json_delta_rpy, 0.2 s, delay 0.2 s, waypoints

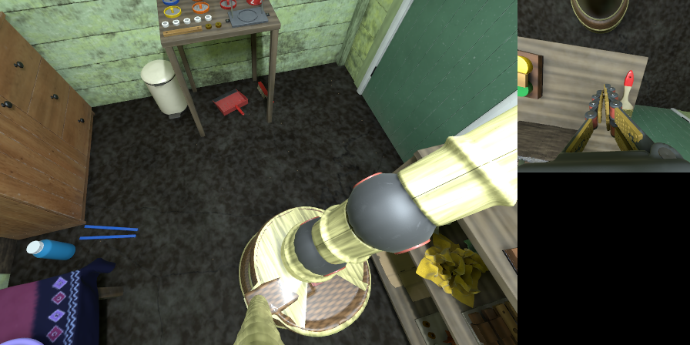R -1 -613 972, 1 0 -100, 100 0 1, 2. Base. Head -25 64. Camera 27 159 1491, 40 -18 -90, -42 -91 0

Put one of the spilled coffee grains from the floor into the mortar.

{"arm": {"position": {"x": -114.2, "y": -136.8, "z": 26.6}, "rotation": {"roll": -10.8, "pitch": 0.5, "yaw": -9.1}, "grip": 0.05}, "base": {"forward": 0.7, "left": 0.1, "turn_left": 0.0}}
